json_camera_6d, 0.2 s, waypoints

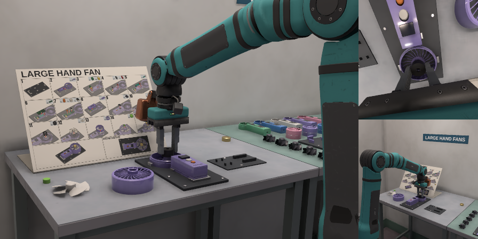R -33 84 1201, -2 98 20, -85 9 -52, 35. Camera 373, 2 -98 -20
{"arm": {"position": [-0.033, 0.084, 1.201], "rotation": [0.529, 0.181, -0.829, -0.848, 0.086, -0.523], "gripper": 0.035}}

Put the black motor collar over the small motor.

{"arm": {"position": [-0.034, 0.094, 1.203], "rotation": [0.529, 0.182, -0.829, -0.848, 0.085, -0.523], "gripper": 0.026}}
